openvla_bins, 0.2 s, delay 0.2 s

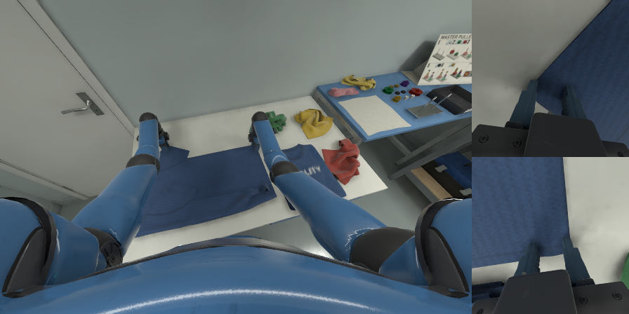R 114 -59 939, 0 54 84, -26 -81 52, 36. L -414 -54 936, 0 54 84, 26 81 -52, 37. Base. Head 0 57. Camera 1572, 0 -54 -84

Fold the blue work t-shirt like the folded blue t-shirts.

128 129 128 128 128 128 80 128 128 128 129 128 128 85 128 128 128 128 128
